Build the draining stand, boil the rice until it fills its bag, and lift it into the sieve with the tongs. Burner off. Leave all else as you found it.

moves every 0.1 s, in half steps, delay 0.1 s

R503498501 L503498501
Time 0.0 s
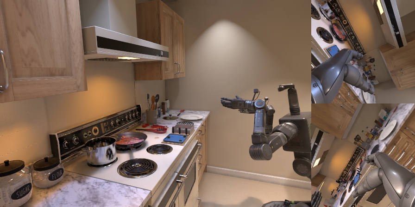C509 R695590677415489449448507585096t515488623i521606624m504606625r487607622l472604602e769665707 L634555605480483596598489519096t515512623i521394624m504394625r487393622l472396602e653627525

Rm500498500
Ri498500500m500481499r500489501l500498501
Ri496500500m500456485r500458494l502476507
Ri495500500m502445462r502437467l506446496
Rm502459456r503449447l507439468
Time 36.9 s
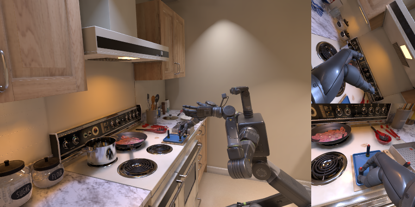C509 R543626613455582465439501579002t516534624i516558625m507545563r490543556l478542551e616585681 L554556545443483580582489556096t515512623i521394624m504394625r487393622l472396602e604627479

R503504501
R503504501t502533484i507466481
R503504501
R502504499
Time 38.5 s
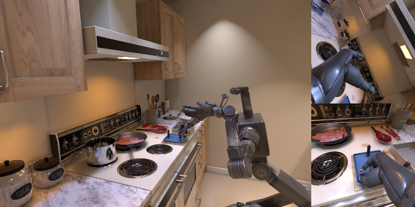C509 R543626613455582465439501579001t509535623i516558625m507545563r490543556l478542551e616585680 L554556545443483580582489556096t515512623i521394624m504394625r487393622l472396602e604627479

R503502501
R503504501
R503502501
R503504501t511532484
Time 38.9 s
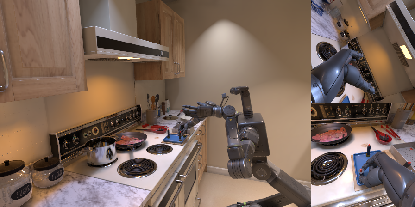C509 R543626613455582465439501579002t510535623i517558625m507545563r490543556l478542551e616585680 L554556545443483580582489556096t515512623i521394624m504394625r487393622l472396602e604627479

hold
hold
R501500502
Rt511533484i506467482
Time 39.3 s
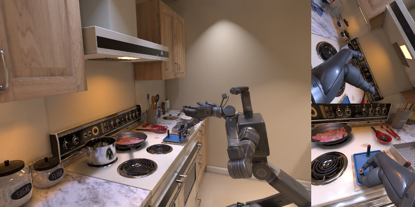C509 R543626613455582465439500579002t512535623i517558625m507545563r490543556l478542551e616585680 L554556545443483580582489556096t515512623i521394624m504394625r487393622l472396602e604627479

R502498503
R502496503
R504496502
R503498501
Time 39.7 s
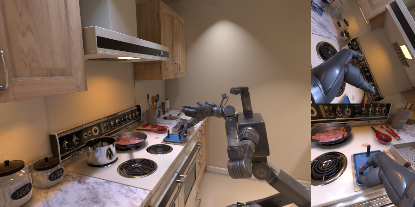C509 R542626613455582465439501579003t517534624i516558625m507545563r490543556l478542551e616585680 L554556545443483580582489556096t515512623i521394624m504394625r487393622l472396602e604627479

R503500501
R503502501
R503502501t502533484
R503504501
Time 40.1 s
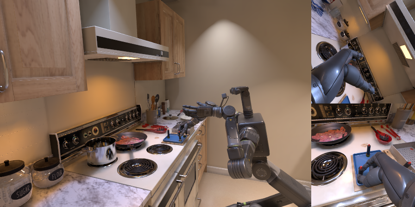C509 R542627613455582465439501579002t520534624i516558625m507545563r490543556l478542551e616586680 L554556545443483580582489556096t515512623i521394624m504394625r487393622l472396602e604627479

hold
R504506502t500533484
hold
hold
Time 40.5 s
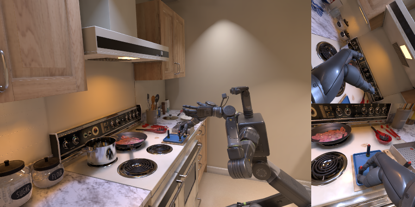C509 R543627613454582464439500579002t520534624i516558625m507545563r490543556l478542551e616586680 L555556545443483580582489556096t515512623i521394624m504394625r487393622l472396602e604627479

hold
R502504499
Rt499533484i507466481
hold
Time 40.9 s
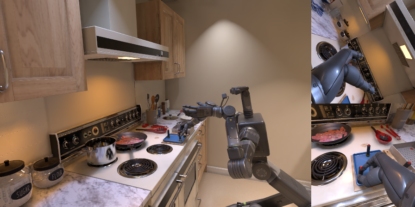C509 R543627613454582464439500579002t520534624i516558625m507545563r490543556l478542551e616586680 L554556545443483580582489556096t515512623i521394624m504394625r487393622l472396602e604627479

R503502501
hold
Rt498533484
R501502502498500501500
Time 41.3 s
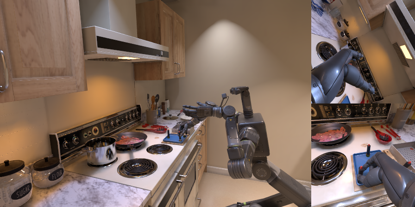C509 R543627613455582464439500579002t519534624i516558625m507545563r490543556l478542551e616586680 L554556545443483580582489556096t515512623i521394624m504394625r487393622l472396602e604627479

R503500501
hold
R504500500
R501498502
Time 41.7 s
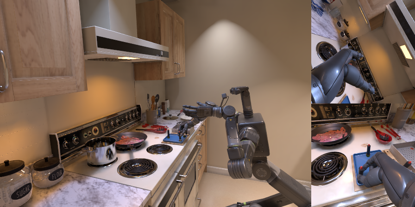C509 R543626613454581464439501579002t519534624i516558625m507545563r490543556l478542551e616586681 L554556545443483580582489556096t515512623i521394624m504394625r487393622l472396602e604627479

Rt498533484
R501496502
R502494503
R503496505
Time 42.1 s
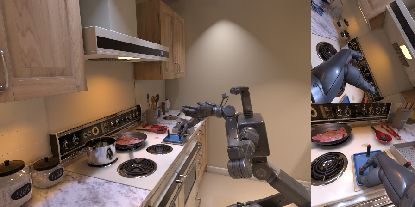C509 R543626613454581464439501579002t515535624i516558625m507545563r490543556l478542551e616586681 L554556545443483580582489556096t515512623i521394624m504394625r487393622l472396602e604627479

R505500504500500500500
R504502502
hold
R501502502t506532485
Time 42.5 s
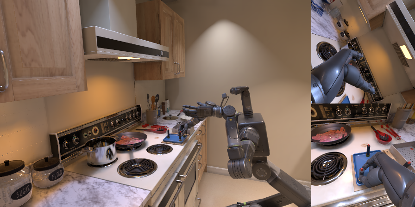C509 R543626613454581464439501579002t512535623i516558625m507545563r490543556l478542551e617586681 L555556545443483580582489556096t515512623i521394624m504394625r487393622l472396602e604627479

R499502503
R501500502
R504498502
R504498500
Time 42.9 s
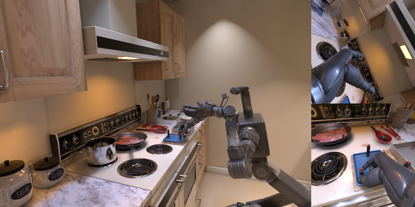C509 R543626613455581464439501579002t512535623i516558625m507545563r490543556l478542551e617586681 L554556545443483580582489556096t515512623i521394624m504394625r487393622l472396602e604627479

R503496498
hold
R502498499t507532485
R502500499
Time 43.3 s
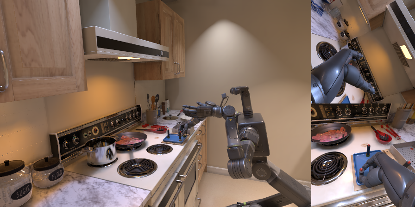C509 R543626613455581464439501579002t512535623i516558625m507545563r490543556l478542551e616586681 L554556545443483580582489556096t515512623i521394624m504394625r487393622l472396602e604627479

R503502501
R503504501
hold
R503502501
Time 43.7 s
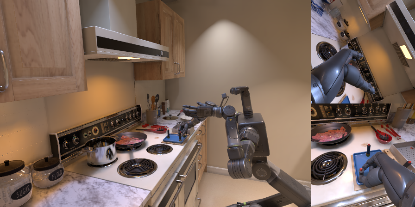C509 R543627613455581464439501579002t512535623i516558625m507545563r490543556l478542551e616586681 L554556545443483580582489556096t515512623i521394624m504394625r487393622l472396602e604627479

R503502501t508532485
R501504502
hold
R503502501
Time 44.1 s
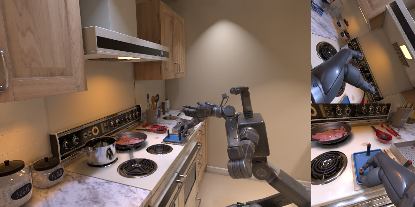C509 R543628613455581464439501579002t513535623i516558625m507545563r490543556l478542551e616586681 L554556545443483580582489556096t515512623i521394624m504394625r487393622l472396602e604627479

R504504502
R504504502
R503502501
R503504501t508533484
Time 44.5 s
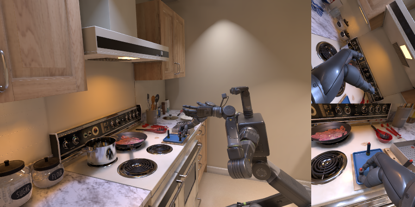C509 R543629613454581464439501579002t513535624i516558625m507545563r490543556l478542551e616587681 L554556545443483580582489556096t515512623i521394624m504394625r487393622l472396602e604627479

R503504501499500498500
R503504501
hold
R502504499
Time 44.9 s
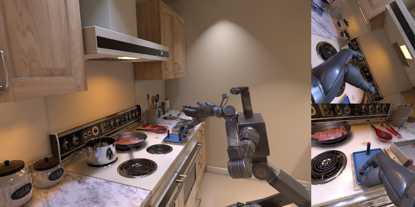C509 R543629613455581464439502579002t515534624i516558625m507545563r490543556l478542551e616587681 L554556545443483580582489556096t515512623i521394624m504394625r487393622l472396602e604627479

hold
hold
hold
R501498502500500500500
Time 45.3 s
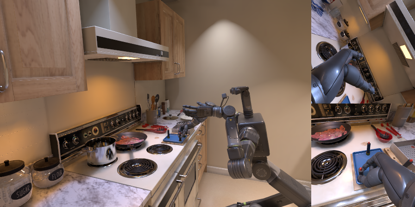C509 R543629613455581464439502579002t515534624i516558625m507545563r490543556l478542551e616587681 L554556545443483580582489556096t515512623i521394624m504394625r487393622l472396602e604627479

hold
hold
hold
hold
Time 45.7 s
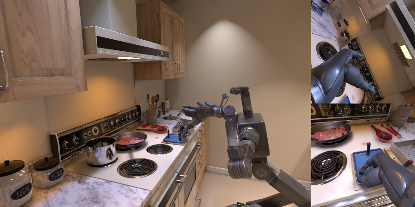C509 R543629613455581464439501579002t515534624i516558625m507545563r490543556l478542551e616587681 L554556545443483580582489556096t515512623i521394624m504394625r487393622l472396602e604627479

R503500501t507535482i508464479
R503504501t507537481i508463478
R503508501i508463477
R503512501t506537480
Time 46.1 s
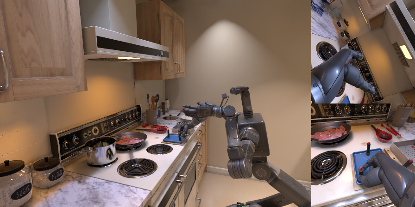C509 R543629613454581464439501579002t516534624i516558625m507545563r490543556l478542551e616587681 L554556545443483580582489556096t515512623i521394624m504394625r487393622l472396602e604627479

R502514499
R502518499
R502522499
R502526499
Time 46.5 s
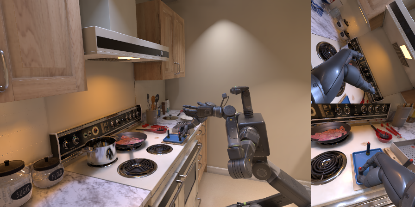C509 R543630613454581464439501579002t518534624i516558625m507545563r490543556l478542551e616588681 L555556545443483580582489556096t515512623i521394624m504394625r487393622l472396602e604627479

R502528499t503538480
R501532497
R501536497
R501538497
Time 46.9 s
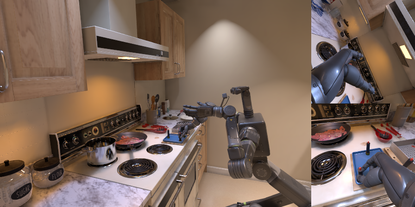C509 R543630614453580464439500579003t519533624i517557624m507545563r490543556l478542551e616588681 L555555545443483580582489556096t515512623i521394624m504394625r487393622l472396602e604627479

R501542497
R497500502500500500500 L495500503
hold
hold
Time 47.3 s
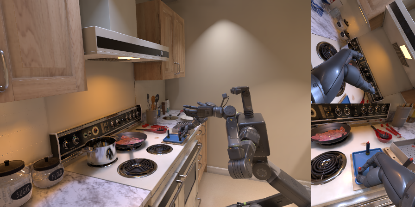C509 R543630614452580463439500579003t519533624i516557624m507545563r490543556l478542551e616588682 L555556545443483580582489556096t515512623i521394624m504394625r487393622l472396602e604627479

hold
hold
hold
R501498502
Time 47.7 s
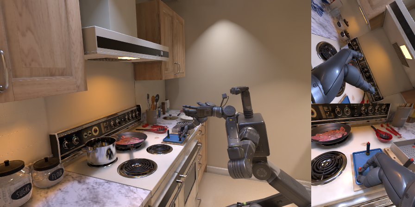C509 R543630614452580463439500579003t519533624i516557624m507545563r490543556l478542551e616588682 L555556545443483580582489556096t515512623i521394624m504394625r487393622l472396602e604627479

hold
hold
hold
R503498501
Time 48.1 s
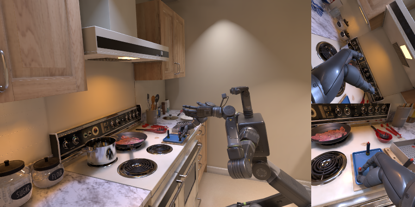C509 R543630614453580464439500579003t519533624i516557624m507545563r490543556l478542551e616588682 L554556545443483580582489556096t515512623i521394624m504394625r487393622l472396602e604627479

hold
hold
hold
Rt501529487i505474487
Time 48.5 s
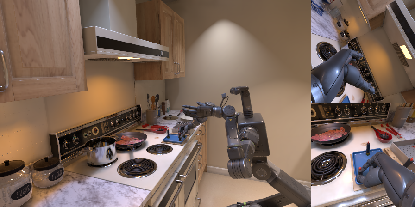C509 R543630614452580464439500579003t519533624i516557624m507545563r490543556l478542551e616588682 L554556545443483580582489556096t515512623i521394624m504394625r487393622l472396602e604627479

Rt500509497i501492497
Rt500499500i500501500
Rt500499500i500501500
Rt500499500i500501500
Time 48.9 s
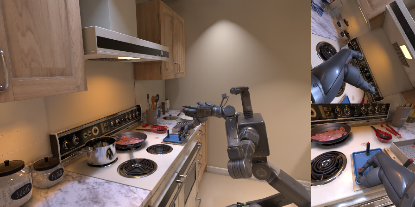C509 R543630613452580464439500579006t519531624i516559625m507545563r490543556l478542551e616588682 L554556545443483580582489556096t515512623i521394624m504394625r487393622l472396602e604627479

Rt500498500i500502500
Rt499494500i499506500m500500502r500499502l500499501
Rt497492500i499511500m500498504r500498504l501498503
Rt497495500i499508500m500499507r500497505l501498506
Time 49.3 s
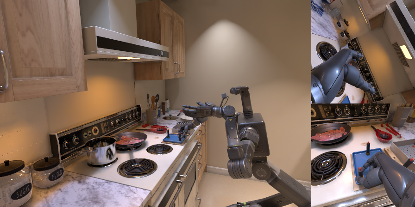C509 R543630613452580463439500579012t519527624i516563625m507545564r490543557l478541552e616588682 L554556545443483580582489556096t515512623i521394624m504394625r487393622l472396602e604627479

Rm500500504r500499506l500500504
R502494503m500500506l500500502
R503486505t499501500m500500505r500501503l500500502
R508472509m500499504r500500502
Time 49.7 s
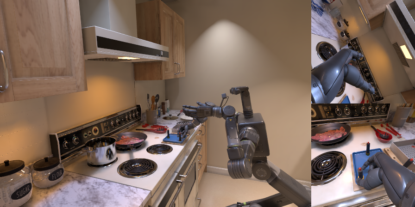C509 R543629614453580463439500579018t516524624i515570625m507543571r490541563l478540556e616588682 L554556545443483580582489556096t515512623i521394624m504394625r487393622l472396602e604627479

R516450518m499500502r500500502
R527438533i500500501l501500501
R537448557r500499501l501500501
R542468580
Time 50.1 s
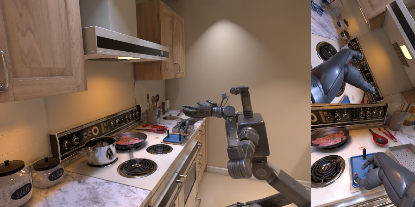C509 R546620618452580464439500579017t515524624i515570625m506543574r490541565l479540558e619583685 L554556545443483580582489556096t515512623i521394624m504394625r487393622l472396602e604627479

R543482591502500499500l500500501
R544488592
R546490591
R545490590
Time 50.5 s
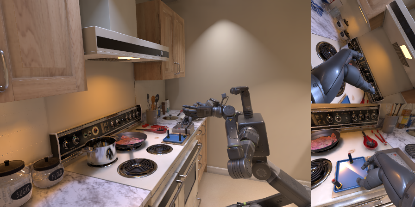C509 R555616637452580464439500579017t515524624i515570626m506543574r490540566l479539559e630582701 L554556545443483580582489556096t515512623i521394624m504394625r487393622l472396602e604627479

R542492585
R537492576502500499500
R529494555
R519496535
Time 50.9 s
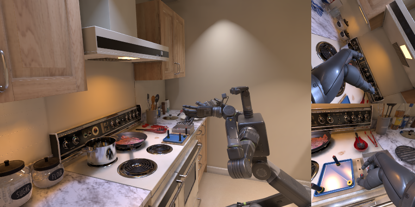C509 R563615653453581465439499579017t515525624i515570626m506543574r490540566l479539559e644585714 L554556545443483580582489556096t515512623i521394624m504394625r487393622l472396602e604627479

R509498515
hold
R501498502
hold
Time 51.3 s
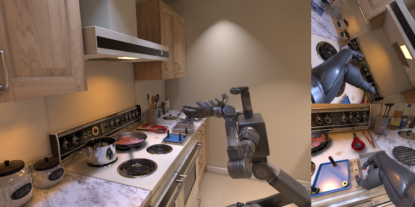C509 R564615656453581465439499579017t515525624i515570626m506543574r490540566l479539559e648586717 L554556545443483580582489556096t515512623i521394624m504394625r487393622l472396602e604627479

hold
hold
R500510500
R496522498
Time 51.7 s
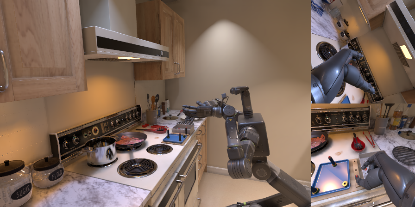C509 R564615656453581465439499579017t515525624i515570626m506543574r490540566l479539559e648586717 L554556545443483580582489556096t515512623i521394624m504394625r487393622l472396602e604627479

R492536495e489510497
R491542494
R491546494502500499500
R491544494
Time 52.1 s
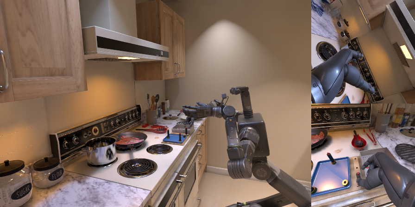C509 R562623655453581465439499579017t515525624i515570626m506543574r490540566l479539559e645588717 L554556545443483580582489556096t515512623i521394624m504394625r487393622l472396602e604627479

R492536495
R495526496499500498500
R499514498
hold
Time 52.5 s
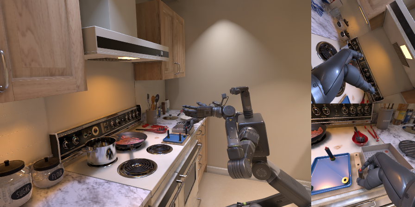C509 R560630654454582465439500579017t515525624i515570626m506543574r490540566l479539559e642592716 L554556545443483580582489556096t515512623i521394624m504394625r487393622l472396602e604627479

hold
Rt500502500i500495499
Rt500505500i500493499
Ri500494500
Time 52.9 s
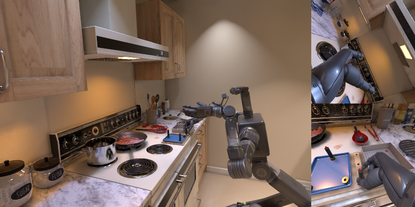C509 R560630654454582465439500579015t515525624i515568625m506543574r490540566l479539559e642592716 L554556545443483580582489556096t515512623i521394624m504394625r487393622l472396602e604627479

Rt499504500i500496500
Rt499504500i500496500
Rt500504500i501494500
Rt500504500
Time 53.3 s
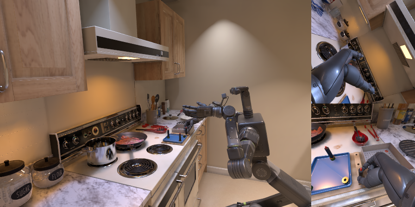C509 R560630654454582465439500579007t515531624i515562625m506543574r490540566l479539559e642592716 L554556545443483580582489556096t515512623i521394624m504394625r487393622l472396602e604627479

Rt500504500i500495500
Rt500504499i500496499
Rt501511496i501490496m500500498r500501498l500500498
Rt502517494i503484493m501500497r500500497
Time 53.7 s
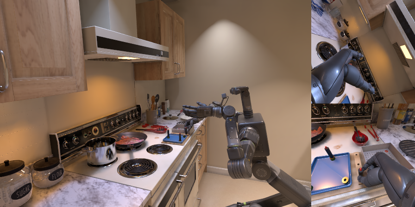C509 R560630654454582465439500579004t515532625i516559626m506543574r490540566l479539559e642592716 L554556545443483580582489556096t515512623i521394624m504394625r487393622l472396602e604627479

Rt502517494r500500497l501500497
Rt502517494i503484494m500500497r500500497
Rm500500497r500500497l501501498
Rm500500497r500500497l501501498
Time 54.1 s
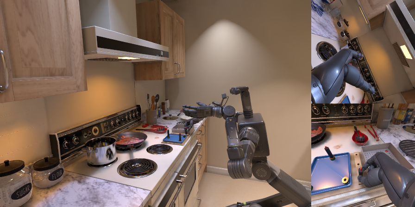C509 R560630654454582465439500579003t515534624i516559625m506544570r490540562l479540556e642592716 L554556545443483580582489556096t515512623i521394624m504394625r487393622l472396602e604627479

Rm500500497r500500497l500500498
Ri502483494m500500497l500500498
Rm500500497r500501497l500500498
R503490501t503525490i505475488m500500497l500501498
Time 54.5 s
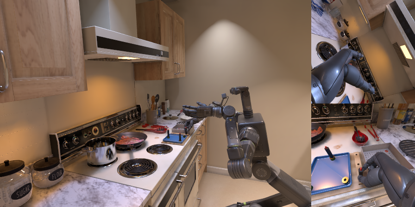C509 R560630654454582465439500579003t515534624i516559625m507544566r490540559l479540554e642592716 L554556545443483580582489556096t515512623i521394624m504394625r487393622l472396602e604627479

R503474501t504533484i507467482m500501498
R502454499t504534484i507467482m500501498r499501499l500501499
R500436496i507467482l500501499
R492438479r500501499
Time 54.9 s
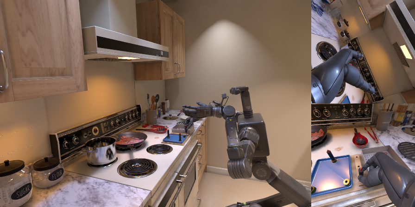C509 R560624654454582465439500579002t515534624i516558625m507545564r490541557l478541552e642590716 L554556545443483580582489556096t515512623i521394624m504394625r487393622l472396602e604627479

R480456451
R475488440e455478453
R476512445t506534483m500500499r500501499
R485528467
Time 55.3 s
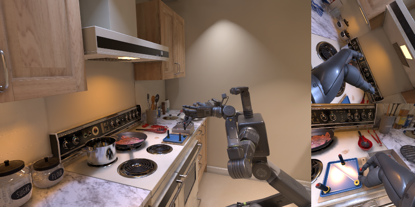C509 R556618644455582465439500579002t514534624i516558625m507545563r490542556l478542551e636584708 L554556545443483580582489556096t515512623i521394624m504394625r487393622l472396602e604627479

R495532489
R503526501
hold
R503502501
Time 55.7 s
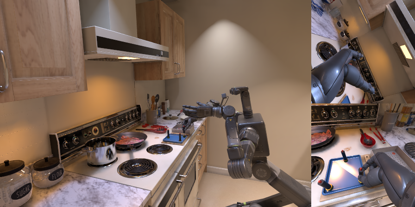C509 R554624641454582465439500579002t515534624i516558625m507545563r490543556l478542551e632586705 L554556546443483580582489556096t515512623i521394624m504394625r487393622l472396602e604627479

hold
hold
hold
R503500501
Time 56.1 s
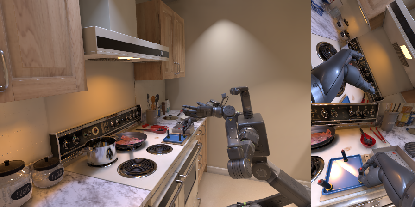C509 R554624641454582465439500579002t515534624i516558625m507545563r490543556l478542551e632587705 L554556545443483580582489556096t515512623i521394624m504394625r487393622l472396602e604627479

R503502501
R504504500
R503506501
R503508501
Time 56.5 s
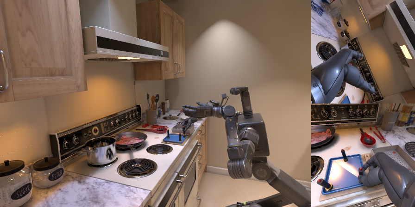C509 R554625641454582465439500579002t515534624i516558625m507545563r490543556l478542551e632587705 L554556545443483580582489556096t515512623i521394624m504394625r487393622l472396602e604627479

R503510501
R503510501
R503508501
R503504501
